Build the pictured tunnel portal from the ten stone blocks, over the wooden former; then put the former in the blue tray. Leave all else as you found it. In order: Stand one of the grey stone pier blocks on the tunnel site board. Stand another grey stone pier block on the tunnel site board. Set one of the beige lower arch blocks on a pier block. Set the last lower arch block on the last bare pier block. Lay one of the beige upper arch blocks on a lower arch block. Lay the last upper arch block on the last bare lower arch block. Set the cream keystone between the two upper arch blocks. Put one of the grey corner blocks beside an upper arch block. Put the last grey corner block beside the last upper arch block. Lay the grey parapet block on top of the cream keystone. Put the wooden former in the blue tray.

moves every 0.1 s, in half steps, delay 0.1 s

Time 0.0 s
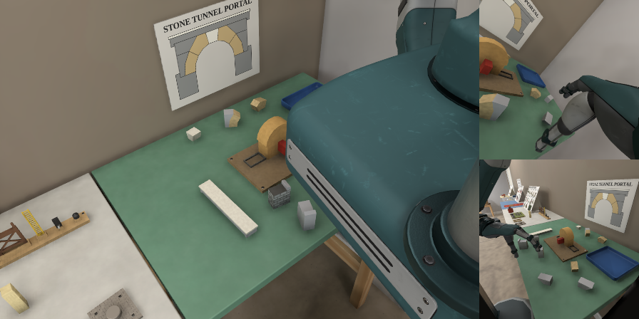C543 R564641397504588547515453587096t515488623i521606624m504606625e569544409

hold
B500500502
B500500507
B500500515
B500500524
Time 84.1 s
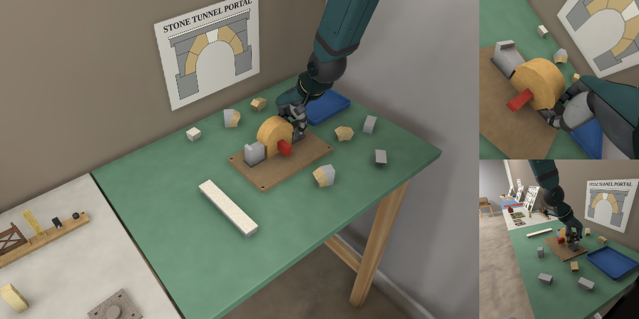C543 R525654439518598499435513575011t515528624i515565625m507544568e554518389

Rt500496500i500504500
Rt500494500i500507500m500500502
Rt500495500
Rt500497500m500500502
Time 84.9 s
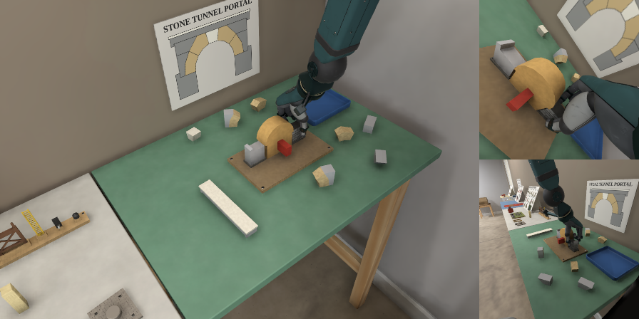C543 R525654439518598499435513575021t515521624i515572625m507544573e554518389

R500488500m500500501
R500472498t500499500i499501500
R504454491500504502500
R510442479499508506500i500501500
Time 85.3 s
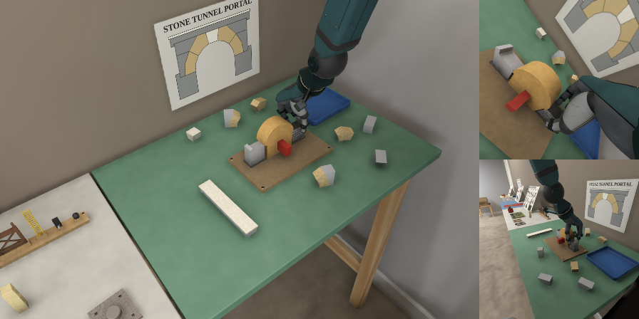C543 R525650438518598499435513575022t515521624i515572625m507544574e555515388

R519440455499518513500
R529450428498526519500
R538466405497536525500
R544482394496540530500
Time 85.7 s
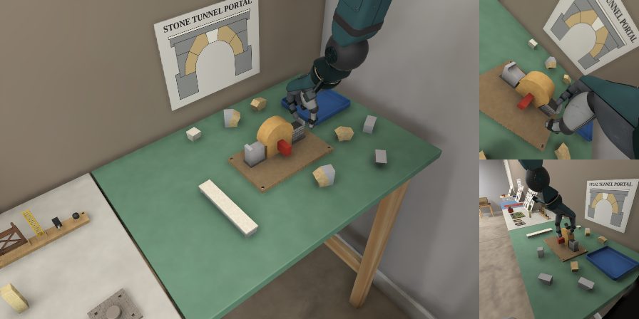C543 R529639427507600497446506584023t515521624i515573625m507544574e557502383

R544498394494540530500
R541512401496534528500
R532530423497526521500
R521542446497518515500
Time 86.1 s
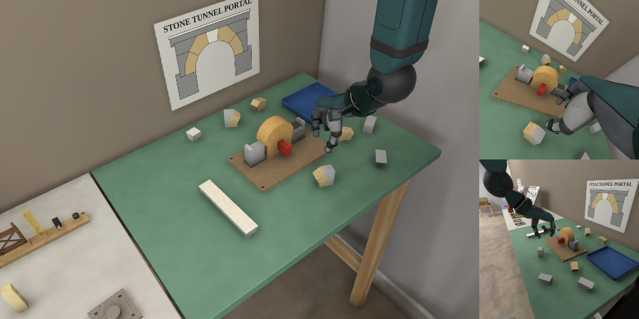C543 R537639406485599496469500595023t515520624i515573625m507544574e558498381

R510542473498510509500
R504534489
R502520498
hold
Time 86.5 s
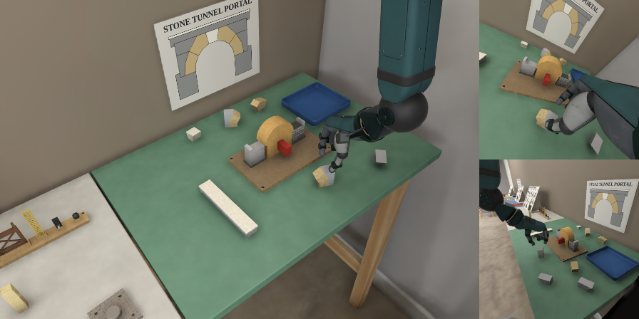C543 R539647401480598495475499597023t515520624i515573625m507544574e555508385

R500500500
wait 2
R500518500
R500536500498500500500t500505500i499496500
R500540500
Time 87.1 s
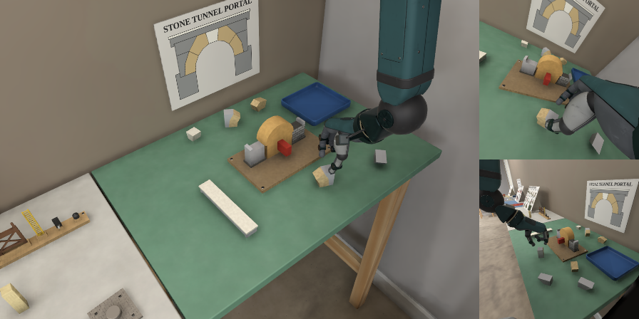C543 R539648401480598495475499597023t515520624i515573625m507544574e555510386

R500534502t500505500i500496500
R502522500500500500500t500504500i500495500
R502508500t500504500
Rt500504500i500496500
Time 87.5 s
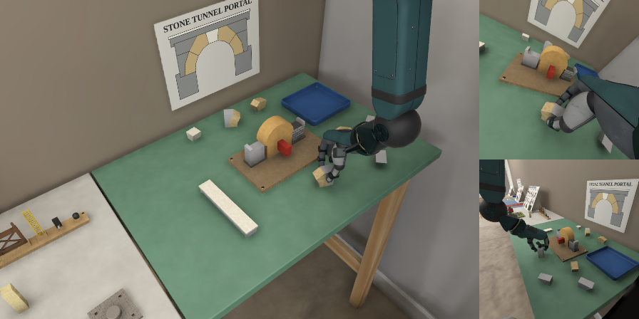C543 R539655401480598495475500597015t515526624i515569625m507544574e554517388

Rt500504500i500495500
Rt500501500
Rt500501500i500498500
Rt501504499i501497499m500500498
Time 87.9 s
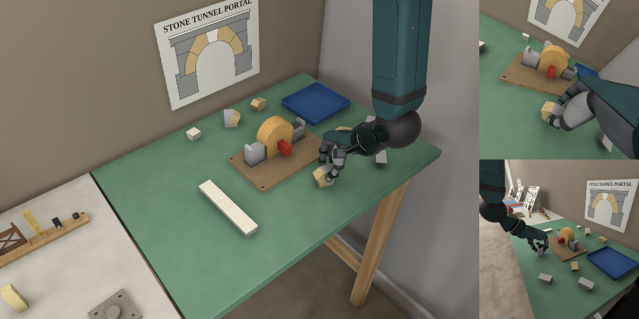C543 R539655401480598495475500597011t515528625i515565626m507544574e554517388

R498500500501492494500m500500497
R496500501505482487500t501506499i501495499m500500497
R494500499509466477500t500505499m500500497
R493500497514452470500m500500497
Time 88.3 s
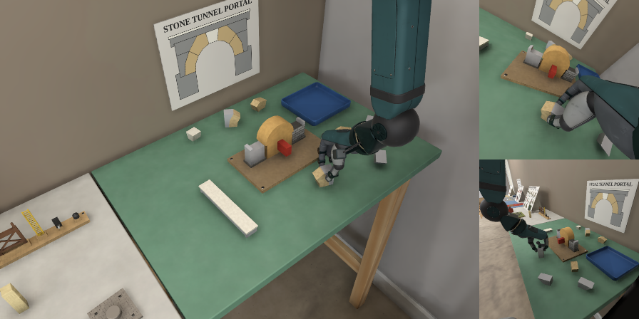C543 R539655401485599495469500595010t516529624i516565625m507544572e553517388

R493500495517444467500
R493500495520446469500
R495500495518458478500
R497500497513472487500
